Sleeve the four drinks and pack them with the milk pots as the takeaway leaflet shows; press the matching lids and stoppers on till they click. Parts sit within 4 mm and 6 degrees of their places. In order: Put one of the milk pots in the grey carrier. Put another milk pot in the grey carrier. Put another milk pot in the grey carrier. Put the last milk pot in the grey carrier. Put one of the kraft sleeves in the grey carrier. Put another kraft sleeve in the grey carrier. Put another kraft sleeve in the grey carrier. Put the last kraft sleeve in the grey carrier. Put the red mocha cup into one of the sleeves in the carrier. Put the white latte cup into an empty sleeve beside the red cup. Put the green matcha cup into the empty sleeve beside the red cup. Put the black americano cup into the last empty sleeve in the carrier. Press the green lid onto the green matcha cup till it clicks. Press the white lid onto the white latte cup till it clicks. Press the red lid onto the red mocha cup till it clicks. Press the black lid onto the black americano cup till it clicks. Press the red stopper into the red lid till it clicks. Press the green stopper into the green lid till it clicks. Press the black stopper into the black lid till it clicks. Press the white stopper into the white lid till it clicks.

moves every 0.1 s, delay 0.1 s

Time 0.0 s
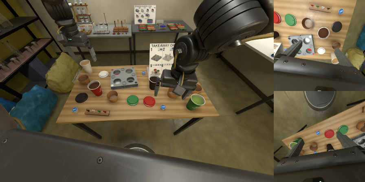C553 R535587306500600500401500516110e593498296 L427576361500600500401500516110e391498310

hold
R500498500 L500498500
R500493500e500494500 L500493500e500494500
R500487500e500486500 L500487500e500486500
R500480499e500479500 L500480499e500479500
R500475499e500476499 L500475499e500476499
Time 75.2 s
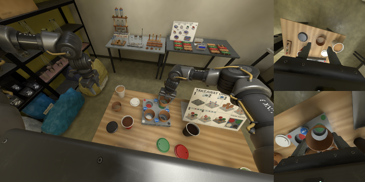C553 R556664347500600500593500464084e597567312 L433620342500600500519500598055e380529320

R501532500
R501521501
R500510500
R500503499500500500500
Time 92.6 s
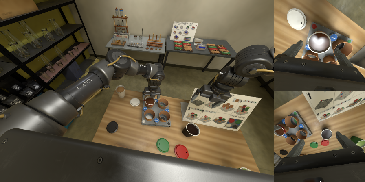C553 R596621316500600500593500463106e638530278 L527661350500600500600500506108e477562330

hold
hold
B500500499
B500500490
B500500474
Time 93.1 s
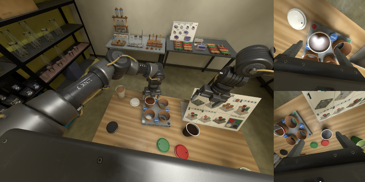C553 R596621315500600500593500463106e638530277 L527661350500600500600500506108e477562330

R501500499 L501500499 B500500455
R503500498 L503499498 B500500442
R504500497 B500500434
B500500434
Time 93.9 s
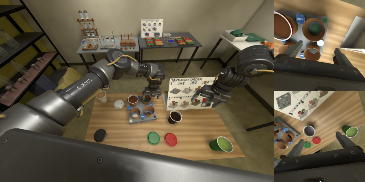C553 R596621315500600500593500463106e638530278 L527661350500600500600500506108e476562330

R497500502 L497500501
R497500502
L498500501
hold
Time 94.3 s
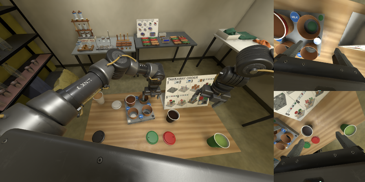C553 R596621315500600500593500463106e638530278 L527661350500600500600500506108e477562330

hold
hold
hold
hold
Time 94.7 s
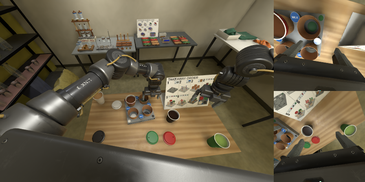C553 R595621316500600500593500463106e638530278 L527661350500600500600500506108e476562330

L487500502
L474500503
L457501505
L448502506500501500500
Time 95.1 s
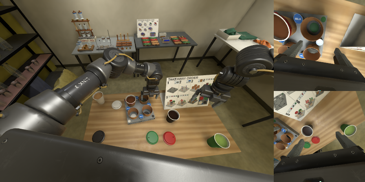C553 R595621315500600500593500463106e638530278 L521661351500600500600500506108e467561334

L440502507
L441501507
L442501506500501500500
L443501506e450492506
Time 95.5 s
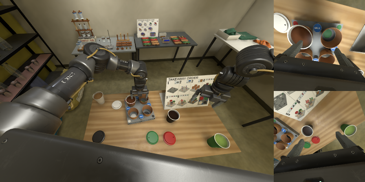C553 R596621315500600500593500463106e638530278 L501661353500600500600500505108e451559339

L442501506
L442501507499501500500
L442502507
L442502507
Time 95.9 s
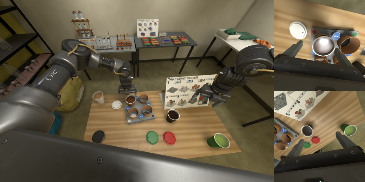C553 R595621315500600500593500463106e638530278 L478662356500600500600500504108e430557340

L441502506500501501500
L443501506
L442501506500501500500e452503487
L442501507e455502486
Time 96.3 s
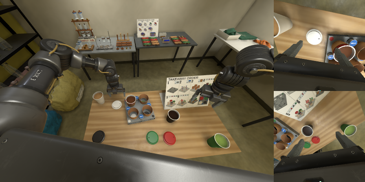C553 R596621315500600500593500463106e638530278 L455662359500600500600500502108e412555338

L441502507500501500500
L442502507
L443502506e464501482
L445501507e466504481
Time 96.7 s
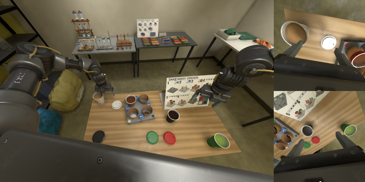C553 R596621315500600500593500463106e638530278 L430664362500600500600500501108e391556330

L453501505500501500500e473506485
L467501503e483502490
L483500502e492499495
Le498500499
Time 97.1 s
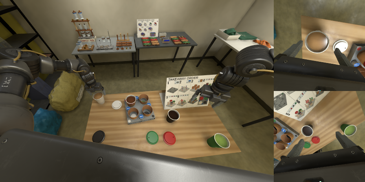C553 R596621315500600500593500463106e638530278 L414664364501600500600499500108e384557326

hold
hold
L500500500
L500506500
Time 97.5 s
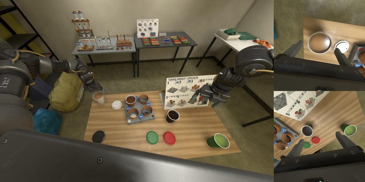C553 R595621315500600500593500463106e638530278 L412664364500600500600500500108e383557325

L500516500
L501522500
L501518500
L501511501
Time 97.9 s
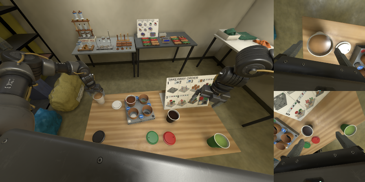C553 R596621315500600500593500463106e638530278 L413669364500600500600500500108e384561326

hold
hold
hold
L500500499500500501473
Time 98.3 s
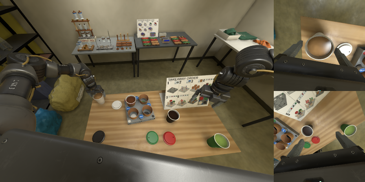C553 R595621315500600500593500463106e638530278 L413672364500600500600500500108e385562326

hold
L500500500500500500500
hold
hold
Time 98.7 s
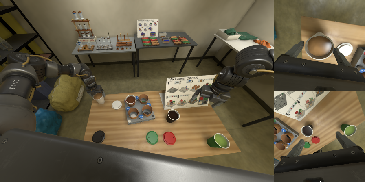C553 R595621315500600500593500463106e638530278 L413672364500600500600500500093e386562326

hold
L504497498500497500500
L510492495500494500500
L518486491500489500500
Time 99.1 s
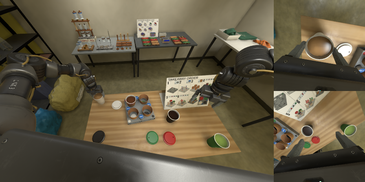C553 R596621315500600500593500463106e638530278 L414672364500600500600500503089e386562326

L525479488500484500500
L530476485500481500500
L532476485500480500500
L532479484500481500500
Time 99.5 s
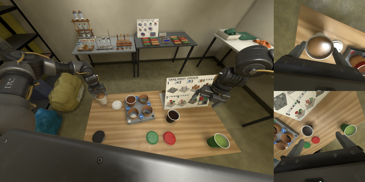C553 R596621315500600500593500463106e638530278 L423664359500600500597500524089e385560326

L531480485500481500500e509491506
L531480485500480499500e512491508
L532480485500480499500
L532480484500480500500
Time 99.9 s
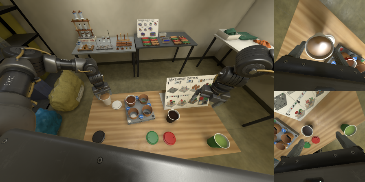C553 R596621315500600500593500463106e638530278 L437656352500600500585500552089e390556329

L531480485500480500500
L531480485500480500500
L531481485499480500500
L532481484499481500500e523486511
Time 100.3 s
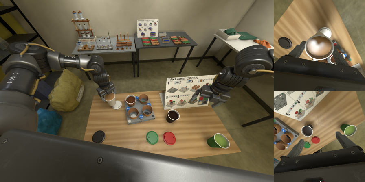C553 R596621315500600500593500463106e638530278 L449648346499600500568500574089e396554332

Re501501499 L531480485500481499500e526480510
L531480484500480500500e526482509
L531481484500480500500e527484508
L531486484500480500500e531482508
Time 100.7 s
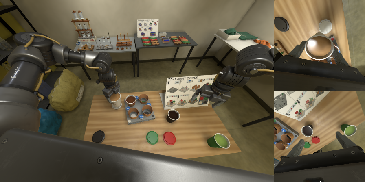C553 R595620315500600500593500463106e638530278 L461639340500600500546500589089e407546336

L531491486500480500500e533486508
L530497485500480500500e533496507
L531499485500480500500e530502507
L531499485500481499500e530501505
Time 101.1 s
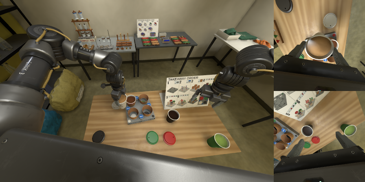C553 R595621315500600500593500463106e638530278 L472639335499600500523500597089e416543338

L531498485500481499500
L530501484500480500500
L531503484500480500500
L528508486500483500500e534501501
